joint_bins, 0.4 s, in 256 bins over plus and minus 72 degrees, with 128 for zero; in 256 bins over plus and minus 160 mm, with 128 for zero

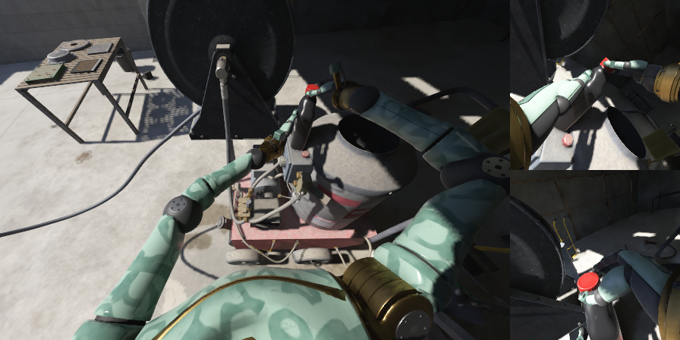R joints 134 59 49 88 62 37 -54, 572 -323 1055, 73 46 -50, 53 -85 0, 34, tips 13 14 105, 18 61 106, 4 61 106. L joints 82 -20 87 42 -2 2 -1, 472 -279 988, -13 -99 -7, -99 13 8, 25, tips 47 -87 62, 22 -121 81, 4 -129 85. Torso joints 611. Head -14 54. Camera 128 -24 1341, 56 -14 -82, -25 -97 0

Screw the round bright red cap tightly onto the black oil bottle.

126 123 132 135 112 149 153 54 131 146 119 128 116 122 128 120 126 129 128 127 129 129 129 129 80 128 128 128 128 128 128 128 128 128 127 128 128
